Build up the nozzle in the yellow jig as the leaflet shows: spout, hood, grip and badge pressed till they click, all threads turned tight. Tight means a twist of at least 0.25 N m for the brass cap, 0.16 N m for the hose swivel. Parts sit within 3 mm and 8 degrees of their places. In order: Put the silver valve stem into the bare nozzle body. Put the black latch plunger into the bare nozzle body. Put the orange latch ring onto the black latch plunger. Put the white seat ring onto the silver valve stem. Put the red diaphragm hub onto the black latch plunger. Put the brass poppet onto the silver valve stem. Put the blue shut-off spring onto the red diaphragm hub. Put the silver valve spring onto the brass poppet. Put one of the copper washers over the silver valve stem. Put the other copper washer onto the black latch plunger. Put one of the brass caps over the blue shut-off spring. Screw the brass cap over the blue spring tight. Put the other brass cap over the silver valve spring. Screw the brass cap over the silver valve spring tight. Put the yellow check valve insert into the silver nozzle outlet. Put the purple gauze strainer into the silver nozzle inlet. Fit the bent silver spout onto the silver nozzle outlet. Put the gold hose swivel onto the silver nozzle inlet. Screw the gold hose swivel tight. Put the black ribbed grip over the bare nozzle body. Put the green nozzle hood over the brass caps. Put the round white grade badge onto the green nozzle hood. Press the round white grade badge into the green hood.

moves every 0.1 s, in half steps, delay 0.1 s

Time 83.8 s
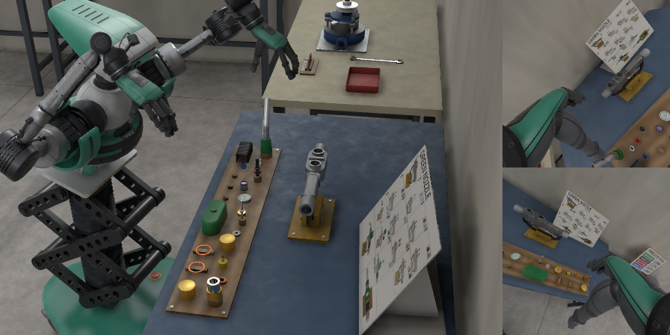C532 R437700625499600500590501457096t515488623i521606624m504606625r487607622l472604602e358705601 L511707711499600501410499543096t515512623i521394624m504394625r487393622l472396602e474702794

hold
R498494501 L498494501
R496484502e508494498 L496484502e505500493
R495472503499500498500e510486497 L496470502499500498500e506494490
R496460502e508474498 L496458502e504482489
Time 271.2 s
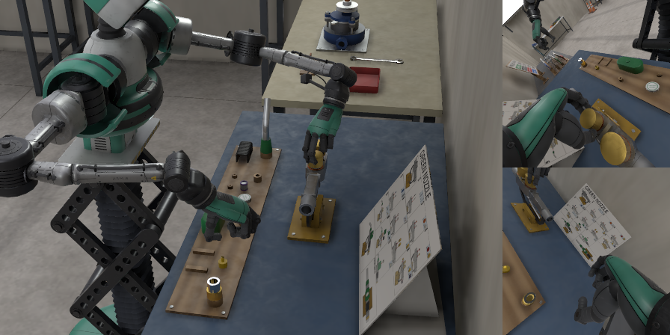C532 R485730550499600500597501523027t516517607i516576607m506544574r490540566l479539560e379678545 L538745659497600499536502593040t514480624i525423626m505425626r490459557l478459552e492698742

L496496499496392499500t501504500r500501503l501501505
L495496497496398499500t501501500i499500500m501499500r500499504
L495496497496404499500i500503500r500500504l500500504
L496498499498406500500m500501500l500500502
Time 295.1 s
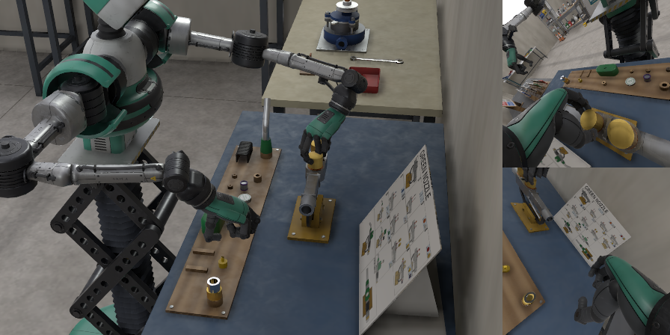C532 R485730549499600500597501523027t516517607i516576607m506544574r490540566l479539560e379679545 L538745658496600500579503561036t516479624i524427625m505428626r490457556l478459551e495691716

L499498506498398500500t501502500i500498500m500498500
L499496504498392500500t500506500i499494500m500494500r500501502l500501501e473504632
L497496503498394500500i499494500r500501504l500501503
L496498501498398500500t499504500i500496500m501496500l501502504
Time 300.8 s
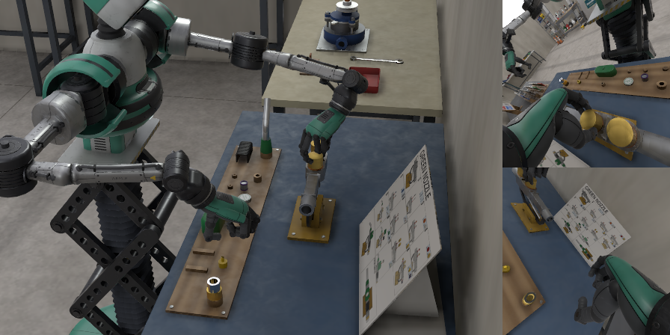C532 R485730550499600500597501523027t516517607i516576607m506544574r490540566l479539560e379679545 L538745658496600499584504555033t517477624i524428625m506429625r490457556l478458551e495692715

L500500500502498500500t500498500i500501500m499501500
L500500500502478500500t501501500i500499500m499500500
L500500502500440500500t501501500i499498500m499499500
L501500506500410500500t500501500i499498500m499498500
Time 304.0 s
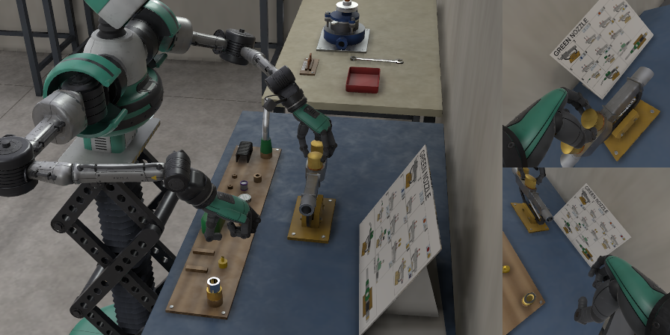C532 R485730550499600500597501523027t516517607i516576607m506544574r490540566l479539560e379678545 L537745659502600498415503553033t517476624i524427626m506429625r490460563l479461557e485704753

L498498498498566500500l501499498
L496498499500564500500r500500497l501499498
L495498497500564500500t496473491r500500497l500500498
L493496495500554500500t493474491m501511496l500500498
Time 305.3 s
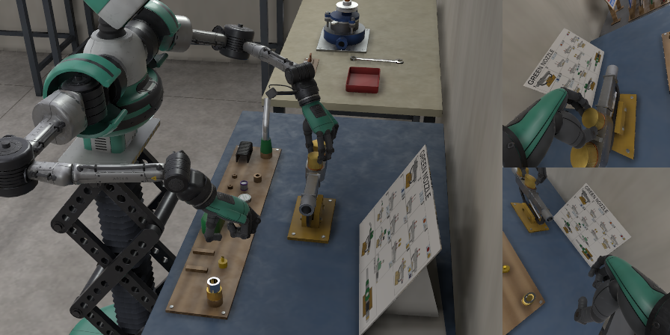C532 R485730549499600500597501523027t516517607i516576607m506544574r490540566l479539560e379678545 L538745660500600497451503587035t518477624i524424626m505430625r490459557l478459551e485701756

Lt500502500i500499500m500498500
Lt500502500i500498500m500498500
Lt499507500i500495500m501493500r500500502l501500501
Lt498509500i500493499m501490500r500502503l501502503
Li500496500m501491500r500500505l501501505
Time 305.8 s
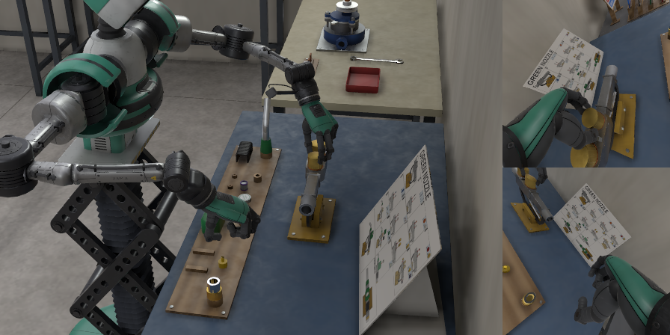C532 R485730549499600500597501523027t516517607i516576607m506544574r490540566l479539560e379678545 L538745659500600497452503588047t517483624i524419626m506423625r490460559l479460553e485701756

Lt498504500i500500499m501496500r500500504
L500496500i500502500r500500503l500500503
L500486500i500502500m500501500r500500502
L500474500r500500502l500500502
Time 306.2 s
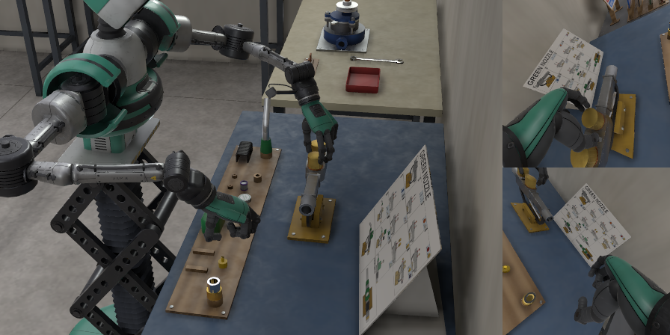C532 R485730550499600500597501523027t516517607i516576607m506544574r490540566l479539560e379678545 L538745659500600497452503588053t516487624i524419625m507419625r490460563l479461557e485701756

L500470502
L500474502r500500502l500500502
hold
L502494500
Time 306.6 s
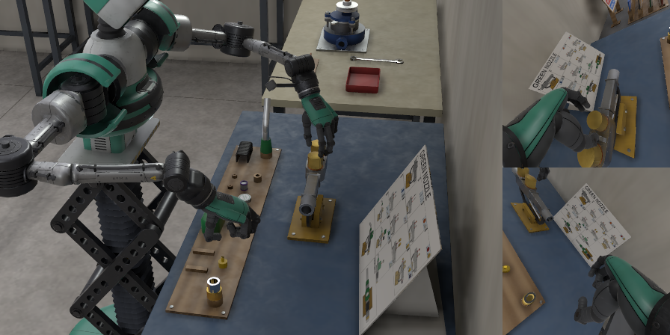C532 R485730550499600500597501523027t516517607i516576607m506544574r490540566l479539560e379678545 L538739660500600497452503588052t516487624i524419625m506419625r490460565l478461559e486699756

hold
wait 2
Lt499503501i499496501m500506498
Lt499511501i496487501m499521488
Lt499520500i494480499m499533469
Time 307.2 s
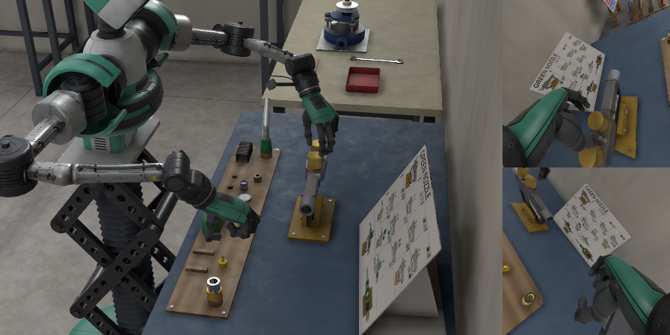C532 R485730549499600500597501523027t516517607i516576607m506544574r490540566l479539560e379678545 L538739660500600497452503588053t515487624i524419626m506420625r490460566l478461560e486699756

Lt500521499i494481498m500528459
Lt501516498i495487497m501516467
Lm501506482
Lt500502499m500502493
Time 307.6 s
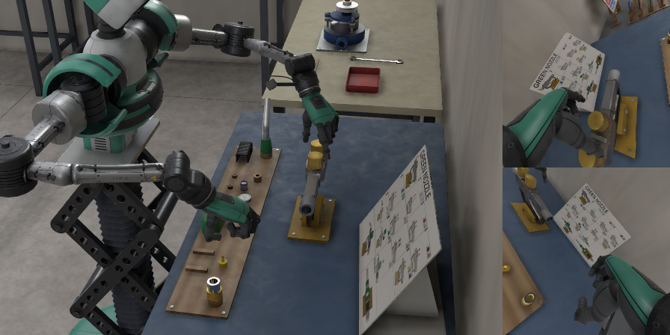C532 R485730549499600500597501523027t516517607i516576607m506544574r490540566l479539560e379678545 L538739660500600497452503588071t515511623i516396624m506455582r490460566l478461560e486699756

Lm500501494
L495500497t500497501i500503501
L485506487t500491501i500508500
L472514473t500486501i500511500
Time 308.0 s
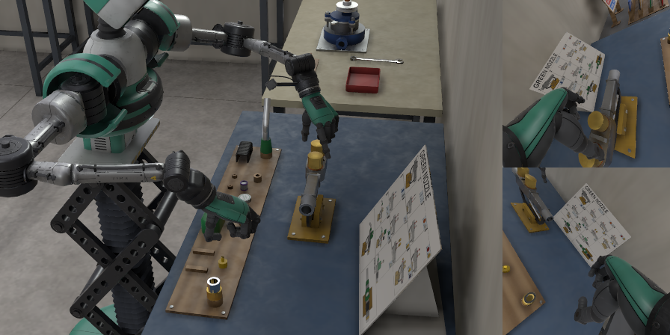C532 R485730550499600500597501523027t516517607i516576607m506544574r490540566l479539560e379678545 L538739659500600497452503588069t515512623i515399625m506457575r490460566l478461560e486699756

L454520457500502498500t500486500i500510499
L439524441t500488500i500510500
L424528428500504500500t500487500i500512500
L414530422t500485500i500513500
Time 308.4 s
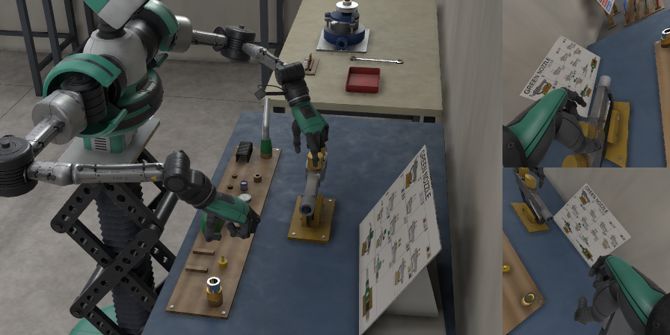C532 R485730550499600500597501523027t516517607i516576607m506544574r490540566l479539560e379678545 L529743651501600497453503588046t515496624i515412625m506457574r490460566l478461560e486702752

L411534417498502498500t500488500i500511500
L411538417498502498500t500490500i500512500
L411542417t500491500i500511500e502532434
L413546416500502500500t500492500i500505500
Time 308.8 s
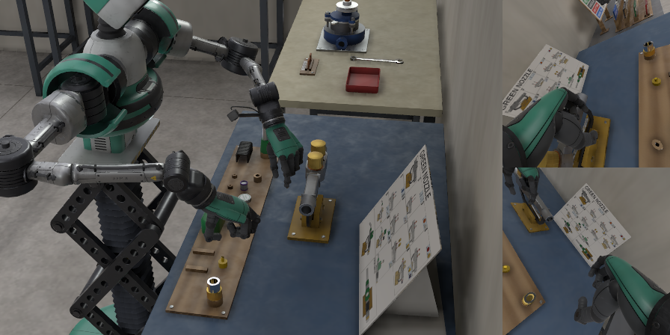C532 R485730549499600500597501523027t516517607i516576607m506544574r490540566l479539560e379678545 L511750635501600496454504589024t515481624i515427626m506457574r490460566l478461560e487709742

L418546419t500499500
L420548423500502500500t501494499i501510498m500500499r500499499l501500499
L428546429t500499500i500503500m500499500r500499500l501500500
L435544436498502498500t500495499i500505499
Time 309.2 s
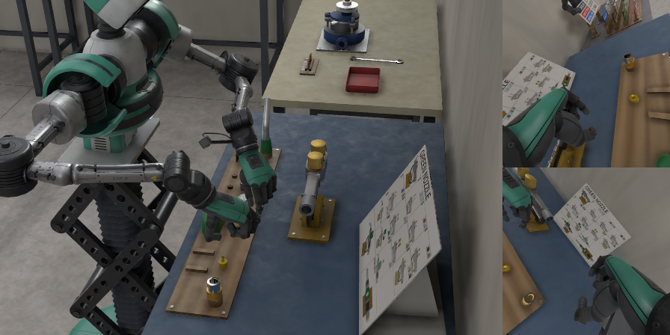C532 R485730549499600500597501523027t516517607i516576607m506544574r490540566l479539560e379678545 L494760618501600496455504589015t515475624i516433625m506457574r490460566l479461560e486716727

L443542443t501485496i501513496m500500498r500500498l500500498
L448538450t500499500i500501500m500500501r500500501l500501500
L456536458500502500500t501492498i501507498m500500498r500500499l500500499e483514457
L464532465t499508503i498490503m500500501r500500502l500500501
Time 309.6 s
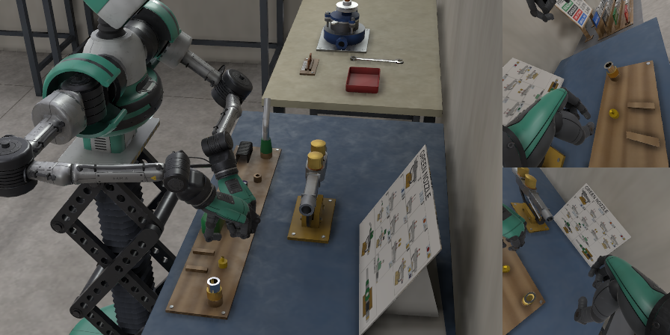C532 R485730550499600500597501523027t516517607i516576607m506544574r490540566l479539560e379678545 L480769604502600495456505590001t516466622i516443624m506457574r491460565l479461559e480723712

L473528471t499505502
L477526478l500500501
L487520488
L493516495t500501500
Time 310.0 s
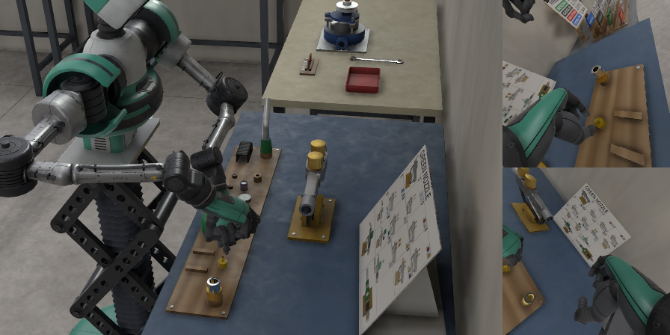C532 R485730549499600500597501523027t516517607i516576607m506544574r490540566l479539560e379678545 L475775599502600496457505590009t515471625i515436626m506456574r491460566l479461559e478725708

L500510500
hold
hold
hold
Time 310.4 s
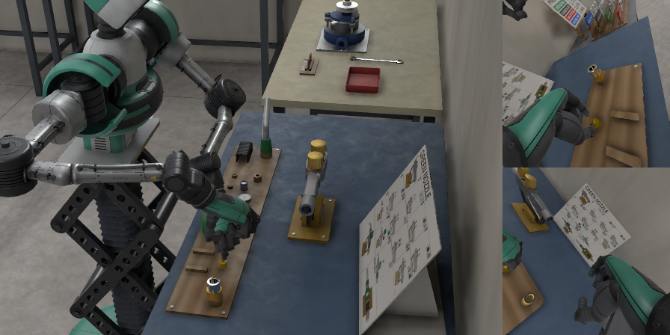C532 R485730549499600500597501523027t516517607i516576607m506544574r490540566l479539560e379678545 L475777599502600496457505590010t515472625i515436626m506456574r491460566l479461560e477726707

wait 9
L502506500500500498500
L502512500
L502514500
L500512500
L500512502
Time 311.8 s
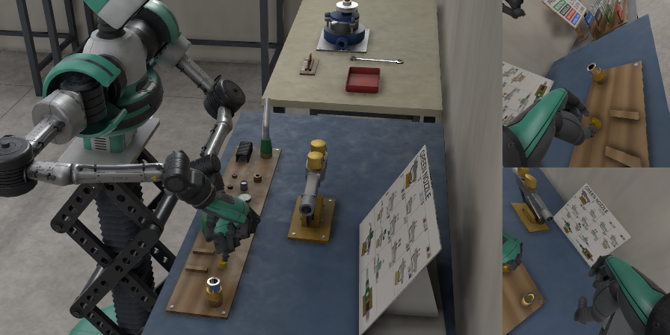C532 R485730549499600500597501523027t516517607i516576607m506544574r490540566l479539560e379678545 L475779598503600495457505590010t515472625i515436626m506456574r491460566l479461560e476727707

L500508500
L500504500
hold
hold
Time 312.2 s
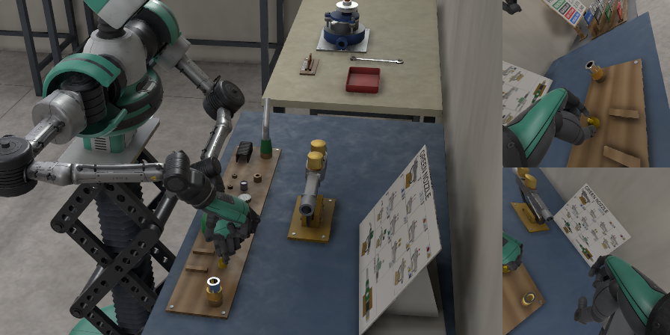C532 R485730549499600500597501523027t516517607i516576607m506544574r490540566l479539560e379678545 L475781598503600495457505590010t515472625i515436626m506456574r491460566l479461560e476727707

hold
Lt500494500i501506500
hold
Lt500494500i501507500
Lt500495500i501507500
Lt500495500i501506500
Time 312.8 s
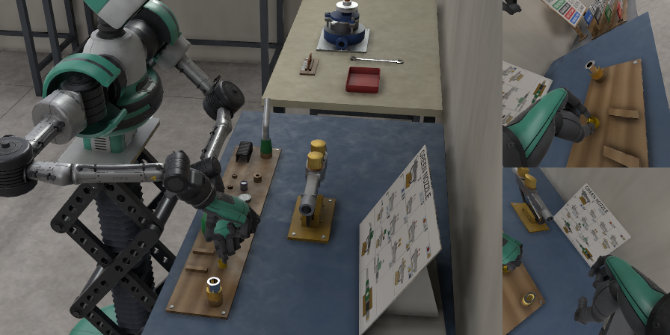C532 R485730549499600500597501523027t516517607i516576607m506544574r490540566l479539560e379678545 L475781598503600495457505590002t515466625i516441626m506456574r491460566l479461560e476727707

Lt500495500i501507499
Lt500496499
Lt501491497i501510496m500500498r499500498l500500498
Lt501486494i502515494m500500497r500500497
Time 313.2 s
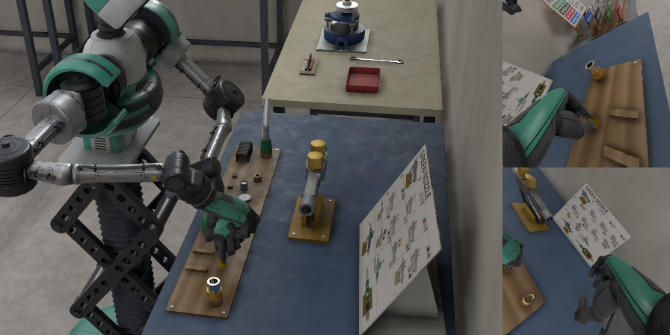C532 R485730549499600500597501523027t516517607i516576607m506544574r490540566l479539560e379678545 L475781598503600495457505590000t515464625i516445627m506456574r491460566l479461560e476727707

Lt502485494i503515494m500500497l501500497
L500494502498498502500t502483494i503516494m500500497r500500497
L502486502499494506500m500500497r500500497l501499497
L506476509499484516500t502484495m500500497
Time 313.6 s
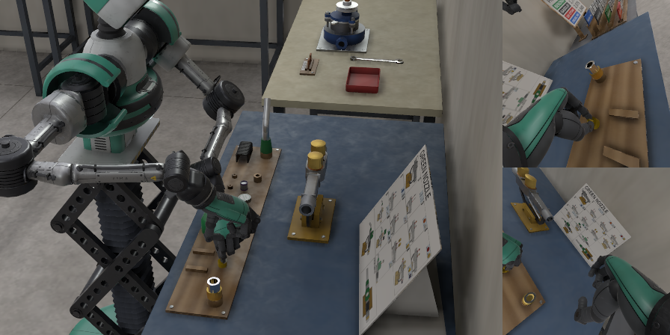C532 R485730549499600500597501523027t516517607i516576607m506544574r490540566l479539560e379678545 L475781599502600495457505590000t515463624i518446626m506456571r490460563l479461557e476727708

L513468522498472529500t503485495m500500497r500500497l500500498
L524464544496462540500m500500497r500500497l500500498
L533460569497454546500e509504563
L542462591498452549500m500500497r500499497l500499498e508502584
